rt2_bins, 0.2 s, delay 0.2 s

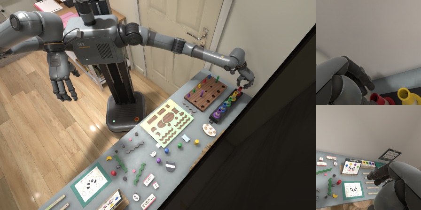R 498 2 461, 0 0 -100, 100 0 0, 96, tips 17 -13 122, 29 106 123, 6 107 125, -18 107 121. L 321 878 125, 2 1 -100, -45 -89 -2, 20, tips 16 -28 124, 25 -65 125, 6 -65 124, -13 -40 64. Base. Camera 935 311 967, -53 2 -85, 8 100 -3

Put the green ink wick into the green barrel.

0 128 128 128 128 128 128 0 128 128 128 128 128 128 128 128 128 128 128 128 114 115 134 128 128 126 199 128 128 128 128 128 128 128 128 128 128 128 128 128 128 128
